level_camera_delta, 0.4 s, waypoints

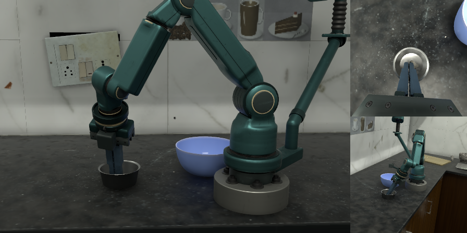R -128 301 798, -2 91 42, 97 12 -21, 2. Camera 332, 0 22 98, 100 0 0

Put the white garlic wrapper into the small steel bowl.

R500498500500500500511
